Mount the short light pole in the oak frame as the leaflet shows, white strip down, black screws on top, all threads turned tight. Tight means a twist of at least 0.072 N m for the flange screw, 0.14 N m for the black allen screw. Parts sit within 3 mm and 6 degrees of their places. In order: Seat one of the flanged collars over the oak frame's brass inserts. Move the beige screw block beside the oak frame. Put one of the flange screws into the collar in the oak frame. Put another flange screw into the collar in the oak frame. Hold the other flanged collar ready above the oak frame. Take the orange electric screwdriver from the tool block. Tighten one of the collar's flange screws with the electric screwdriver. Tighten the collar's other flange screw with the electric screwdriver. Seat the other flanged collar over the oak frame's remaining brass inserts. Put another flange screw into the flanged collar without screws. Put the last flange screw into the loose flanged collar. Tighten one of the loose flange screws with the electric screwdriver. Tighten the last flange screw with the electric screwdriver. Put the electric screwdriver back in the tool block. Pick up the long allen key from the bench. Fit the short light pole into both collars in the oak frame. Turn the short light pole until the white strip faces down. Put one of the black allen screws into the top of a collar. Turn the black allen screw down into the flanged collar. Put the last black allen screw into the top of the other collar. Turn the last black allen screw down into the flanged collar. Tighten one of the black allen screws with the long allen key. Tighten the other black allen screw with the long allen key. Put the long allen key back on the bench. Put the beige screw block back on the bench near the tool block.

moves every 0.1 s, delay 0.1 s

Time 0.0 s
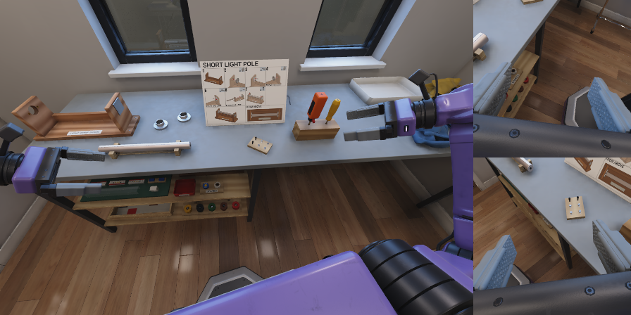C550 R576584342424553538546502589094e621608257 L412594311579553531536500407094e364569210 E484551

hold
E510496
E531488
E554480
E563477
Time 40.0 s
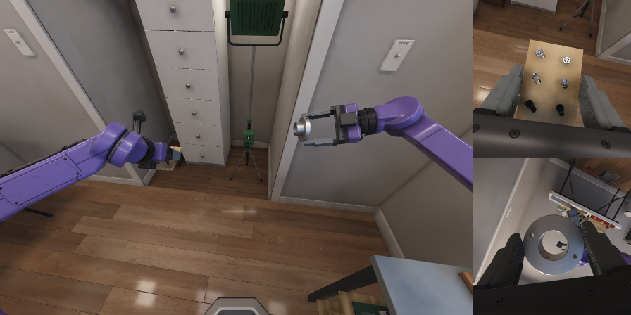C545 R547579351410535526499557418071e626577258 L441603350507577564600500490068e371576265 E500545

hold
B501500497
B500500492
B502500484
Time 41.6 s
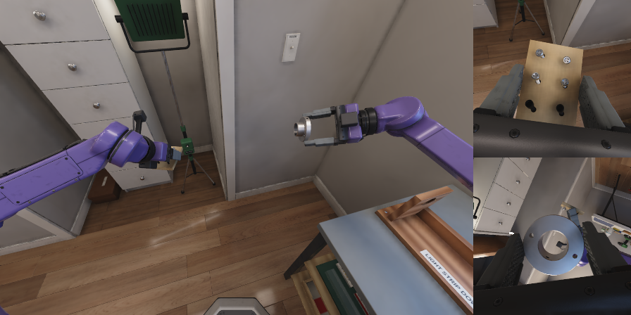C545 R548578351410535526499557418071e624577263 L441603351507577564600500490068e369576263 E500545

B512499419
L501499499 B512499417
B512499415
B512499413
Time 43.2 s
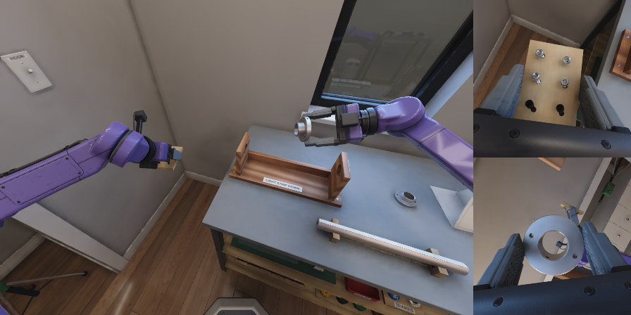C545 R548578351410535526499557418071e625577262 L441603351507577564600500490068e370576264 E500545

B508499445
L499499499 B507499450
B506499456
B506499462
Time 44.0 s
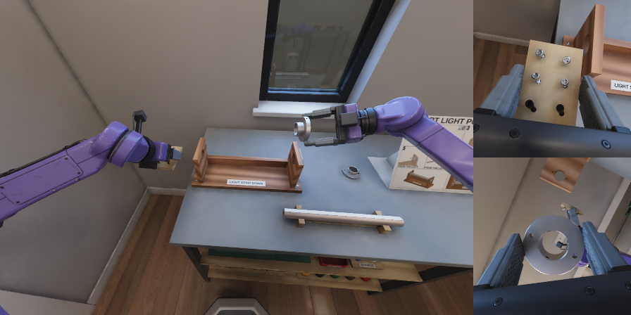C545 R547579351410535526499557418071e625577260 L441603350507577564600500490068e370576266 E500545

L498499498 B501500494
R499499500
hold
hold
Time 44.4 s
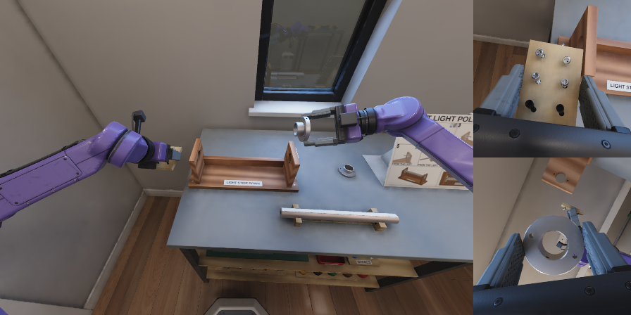C545 R547579351410535526499557418071e626577260 L441603350507577564600500490068e371576266 E500545

hold
R503501499502499497500 L508498498
R506503499506497493500 L517497495
R511506498511494488500 L531495492
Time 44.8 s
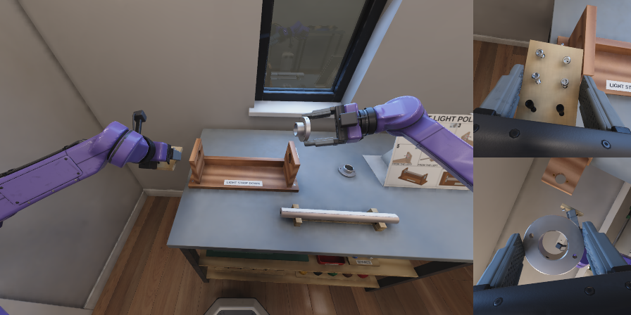C545 R548579351411537525501558419071e626577260 L442603350507577564600500490068e371576267 E500545

R515509498514492483500 L543495489
R518511497517490479500 L552500487500499500500
R520512498519489477500 L554508486
R521512498520489476500 L553518486
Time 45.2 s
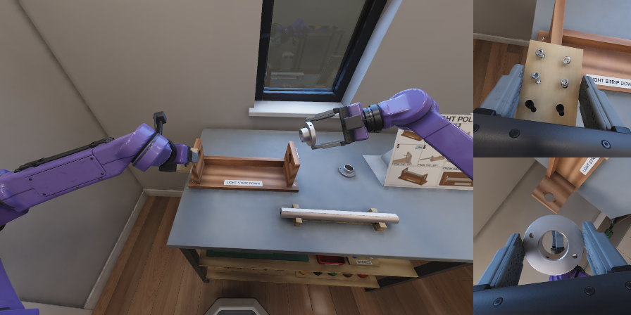C545 R553582350418552525524570433071e625575260 L458602346506577564600500491068e377574277 E500545

R521511498520489476500 L551526486e535504535
R521510498520489476500 L550531487e538509534
R521511499519489476500 L550533487500500500500
R521511499519489476500 L550534487
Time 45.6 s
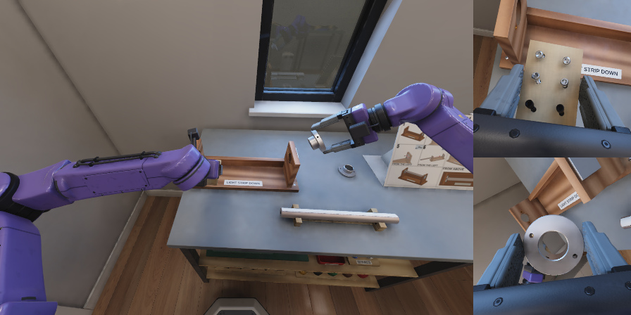C545 R561587349434569530555572457071e626574258 L478612341506577564600500491068e390574290 E500545

R521510499520489477500 L550534486500499500500
R522509499520489477500 L549534487
R522509500520489477500 L549533487
R522508500520489476500 L549534487
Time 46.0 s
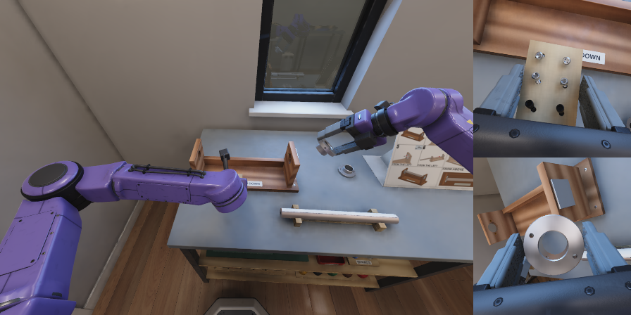C545 R570591349452578540580558484071e627573254 L496626336504577564600500493068e408578301 E500545

R521508500520489476500 L548534487500500499500
R521507500519489476500 L543535488
R521507500519489477500 L536534490
R519506500518490478500 L524533493500500500500
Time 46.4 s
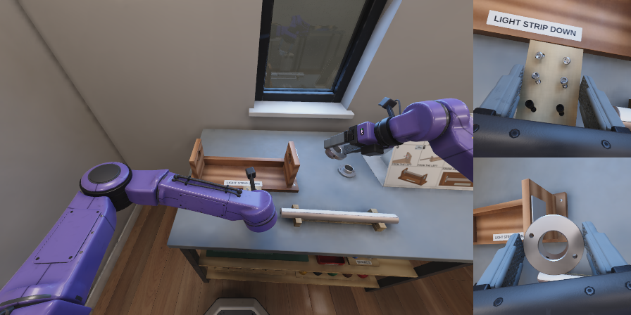C545 R578594349470578555595530509071e629575248 L514639331504577564600500493068e427584306 E500545

R517505500517491480500 L513532496
R512503500513493485500 L505526499
R508502500509495490500 L501520500
L499511500
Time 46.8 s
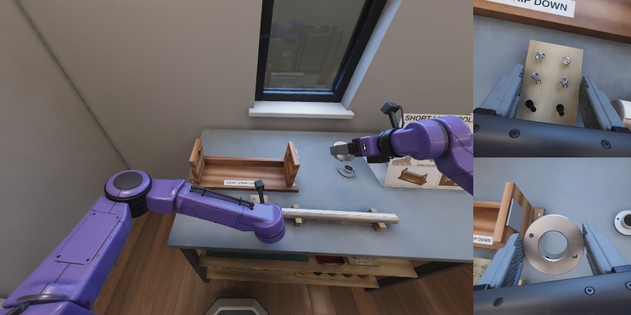C545 R584596349481572567597504523071e631577240 L519650330504577564600500493068e435591305 E500545

R502500500501499498500 L499506500
L499502500
hold
hold
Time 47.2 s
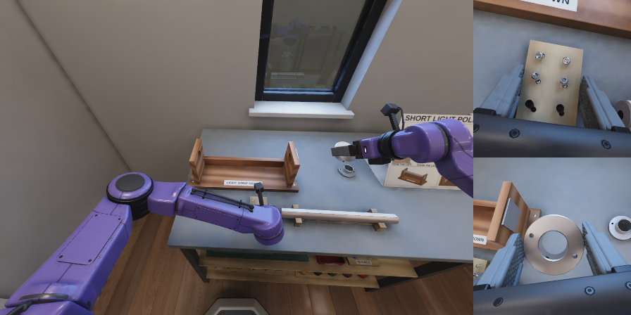C545 R585597349482571568597500525071e631577239 L519652330504577564600500493068e435593305 E500545

L500500500500500500522
hold
hold
hold
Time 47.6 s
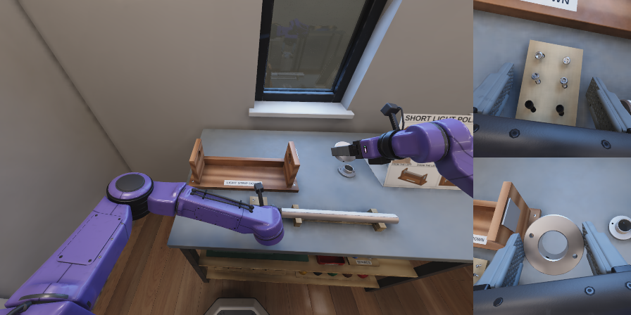C545 R585597349482571568597500525071e631577239 L519652330504577564600500493090e435593305 E500545

L499498499
L499494498
L499484495
L499471492
R496500500500501501500 L494461493
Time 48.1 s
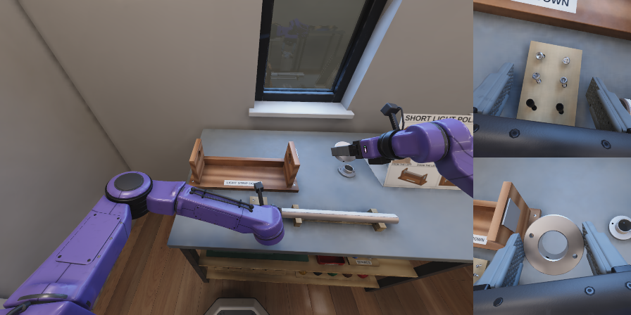C545 R585597349482571568597500525071e631577239 L519650329504577564600500493090e435591305 E500545

R491501500498502503500 L487458499499501501500
R480504501494504508500 L477463510499502502500e475483499
R468506503489507514500e496496524 L466471523498502503500
R456509504484509519500e493495533 L457477531498503504500
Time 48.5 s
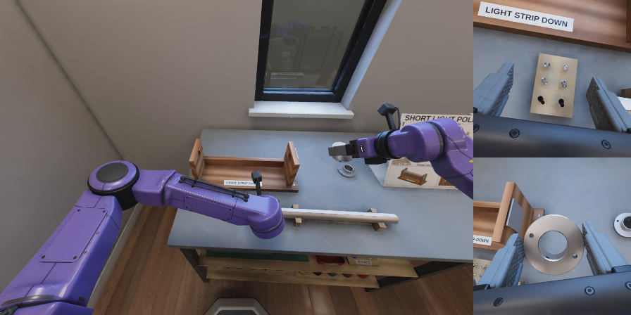C545 R581597350481572567597505522071e630577241 L514636329505577563600501492090e429583306 E500545

R449510505482510522500e491498537 L453479534498503503500
R445509505481511524500e489496537 L452477532498504502500
R445509505481511525500 L451476529499504501500
R445508505481512525500 L450474526500504501500
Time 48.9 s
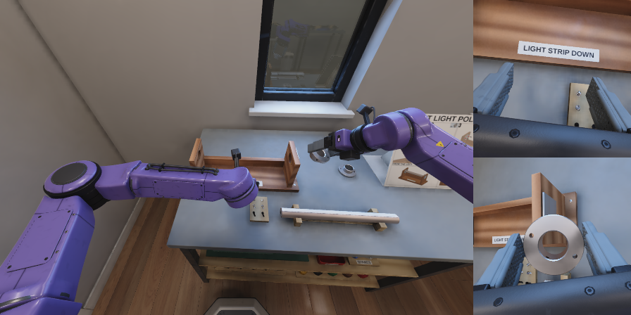C545 R564600351468578553594535505071e628575254 L498626340504579561599504487090e412580302 E500545

R445508505481512524500 L450473523501504500500
R444508505481512524500 L450472520501504499500
R444507505481511525500 L449469518502504498500
R444507505482511525500 L449467514504504497500
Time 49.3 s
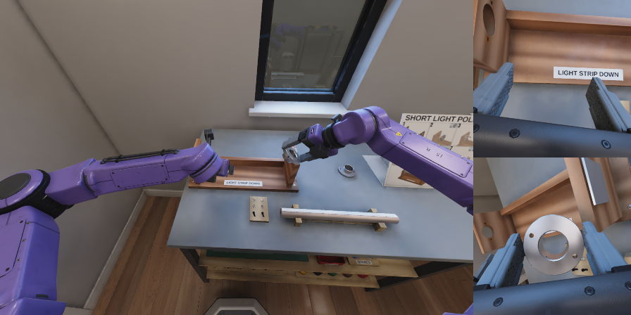C545 R543604354450577540577561479071e622575267 L479617350508579561598504482090e394578294 E500545

R445506506482512525500 L449466511505504497500
R445506506481512525500 L452467508506504497500
R445506507481512525500 L456468506506504497500
R446506507481511525500 L464474503505503497500
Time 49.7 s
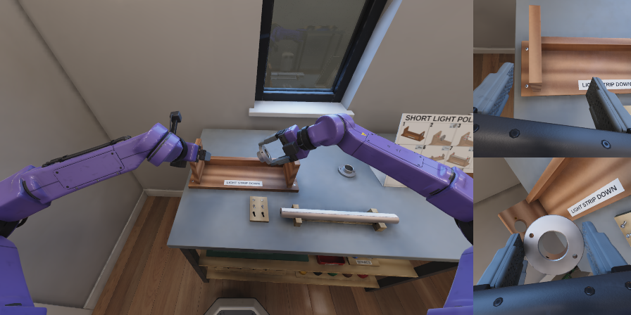C545 R522607356432566531549573453071e615579277 L461604355514575565597502476090e379576280 E500545

R447506508481512525500 L475482502503502498500
R448505508482512524500 L487490501502501499500
R450505508483511523500 L495496501
R458504507486509520500 L499499500
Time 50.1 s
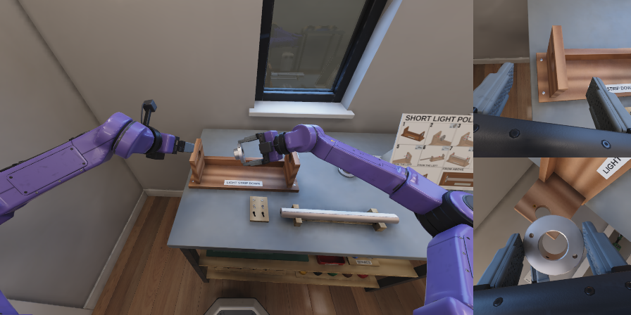C545 R501609359417549528517569429071e607587286 L450596356519571568596500473090e373576271 E500545

R470502506489507515500
R482500503494505509500
hold
R498500500
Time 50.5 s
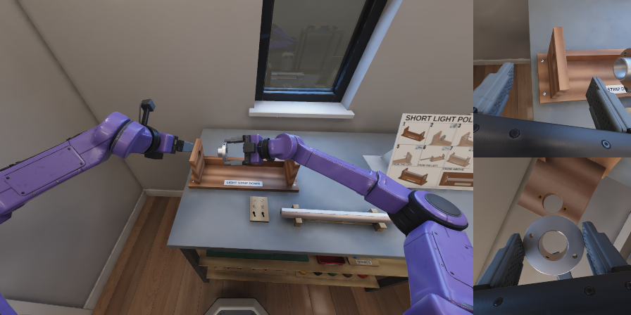C545 R488610362411536529496558419071e600593290 L450596356519571568596500473090e373576270 E500545

R501500500500500501500
hold
hold
R495504503
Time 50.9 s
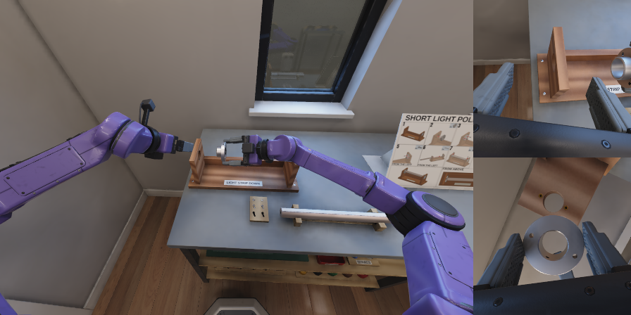C545 R488611362411534530495557418071e600594290 L450596356519571568596500473090e373576270 E500545

R489509507
R480519513
R474526518500500501500
R469529519
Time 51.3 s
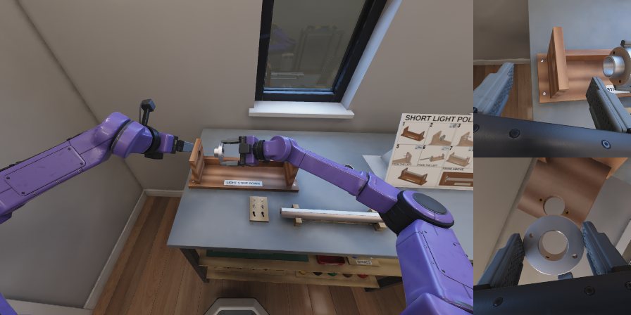C545 R484614364411534530495558418071e596596293 L450596356519571568596500473090e373576271 E500545

R468527518
R473520513500500500500
R479513509
R487505505
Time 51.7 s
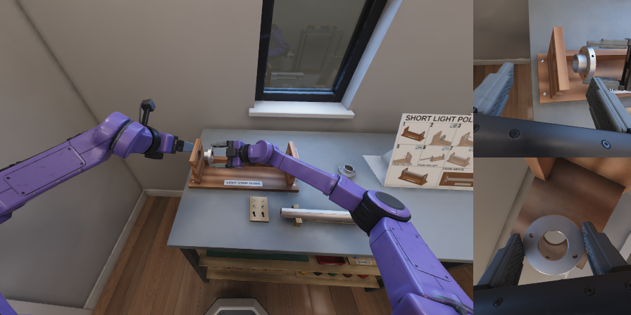C545 R473624371410534529495557418071e583602297 L450596356519571568596500473090e373576270 E500545

R492501502
hold
hold
hold
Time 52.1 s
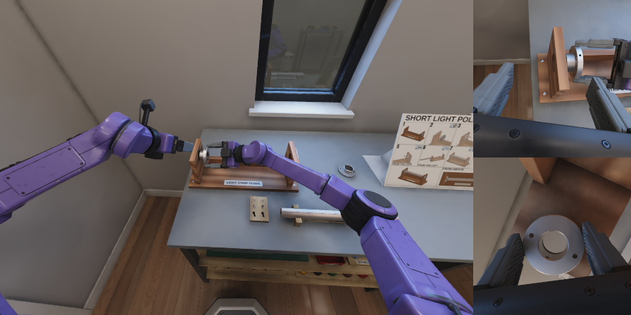C545 R469625372410534529495557418071e578603298 L450596356519571568596500473090e373576270 E500545

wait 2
R499500500
R498500500500500501500
R496500499
R495499500
R494499500
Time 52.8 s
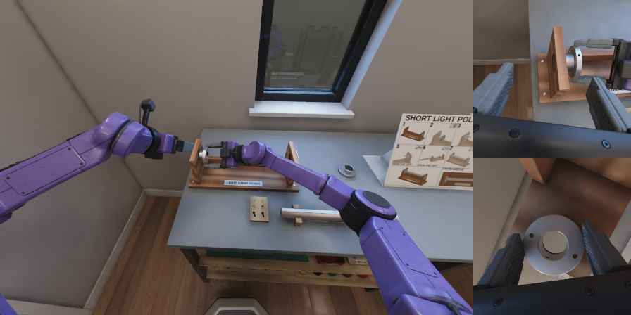C545 R468626372410533529495557418071e578603298 L450596356519571568596500473090e373576270 E500545

R493499500
R493500500
R493500500
R494499500
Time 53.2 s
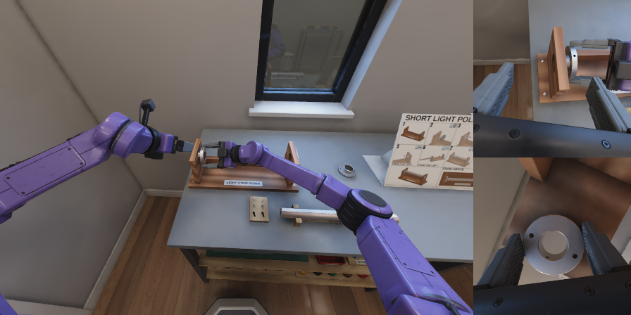C545 R465625372410533529495557418071e576603299 L450596356519571568596500473090e373576270 E500545

R494499500
R494499500
R495499500
R496499500
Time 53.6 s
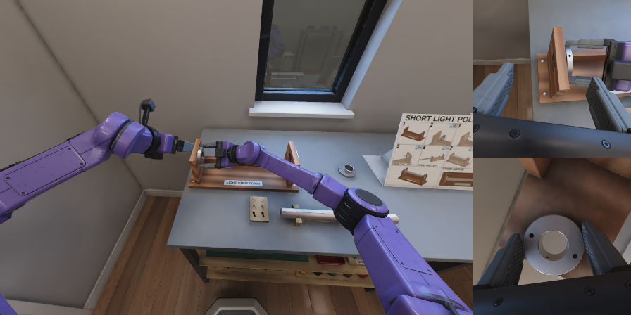C545 R463625373410533529495557418071e574603299 L450596356519571568596500473090e373576270 E500545

hold
hold
hold
R499500500
hold
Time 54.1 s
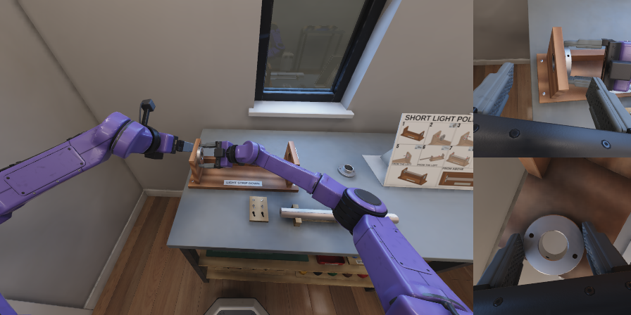C545 R463625373410533529495557418071e573603299 L450596356519571568596500473090e372576270 E500545

hold
hold
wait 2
R498500500500500500515
hold
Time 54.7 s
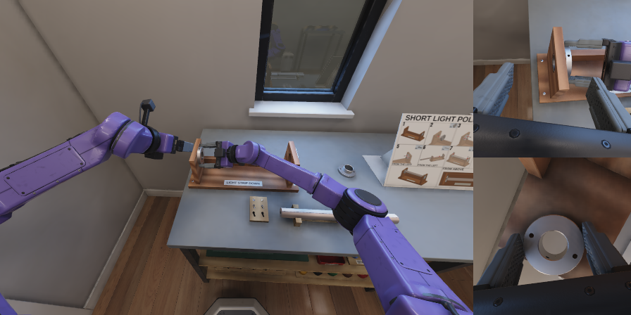C545 R463625373410533529495557418071e573603299 L450596356519571568596500473090e373576270 E500545

R499500500
R500500500
R502500500 L501500500
R506500500
R516500499500500499500
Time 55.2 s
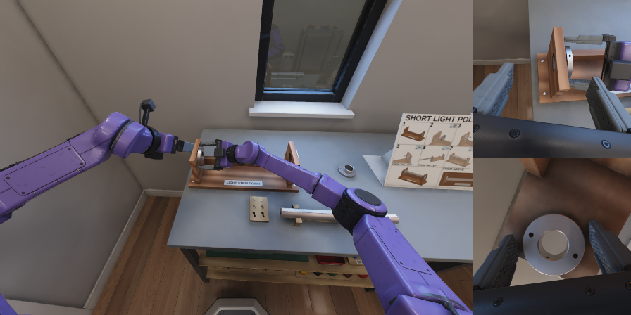C545 R463625373410533529495557418086e573603299 L450596356519571568596500473090e373576270 E500545

R528501497500500497500
R537503492502500492500
R542507487504499485500
R543510481505498478500
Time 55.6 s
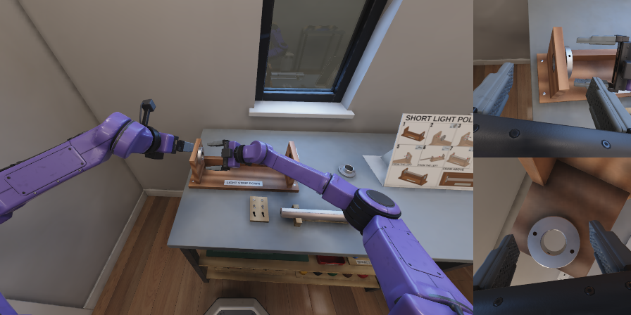C545 R472626371412537530497558419086e581601298 L450596356519571568596500473090e373576270 E500545

R541512478506497472500 L499500499
R541513476507497469460
R541514476507498467460 L499500500
R543513477507498467469
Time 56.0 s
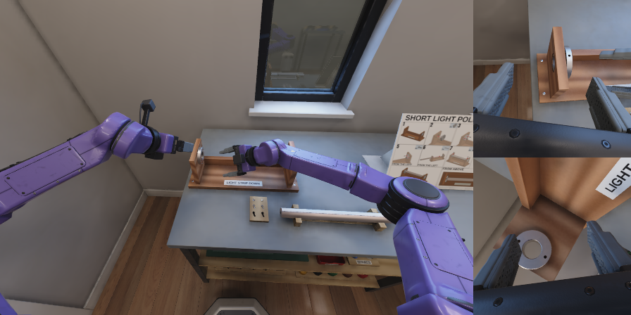C545 R487630364427561531519562424065e593585296 L450596356519571568596500473090e373576270 E500545

R543512477508498467500
R540511477508498467500
R534511477507498467500
R525510477507498467500
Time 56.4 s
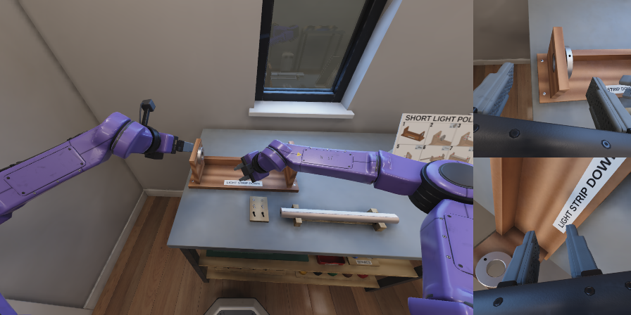C545 R503635355456582537545556430034e597570293 L450596356519571568596500473090e373576270 E500545

R515509477507498467500
R509508478508498467500
R505506478508498467500
R504506478508498466500
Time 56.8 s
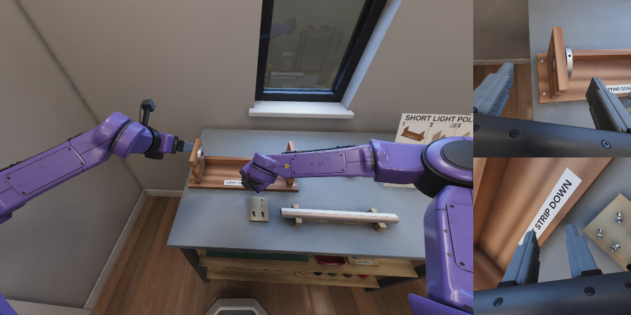C545 R510638346491589544567538436034e587557295 L450596356519571568596500473090e373576270 E500545

R503505477508498467500
R502504478508499468500
R502503479508499469500
R501502482506499474500
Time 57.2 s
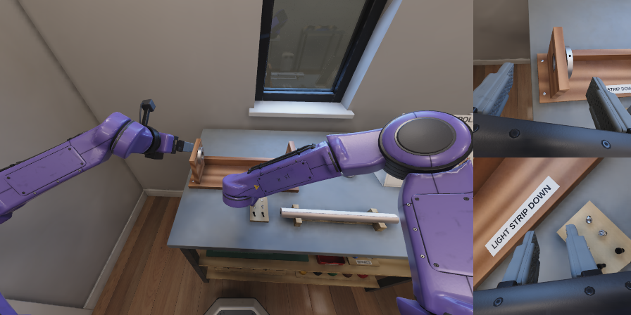C545 R511640338526581553579513441034e564547297 L450596356519571568596500473090e373576270 E500545

R500502486504499481500
R501501492503499489500
R501500496
hold
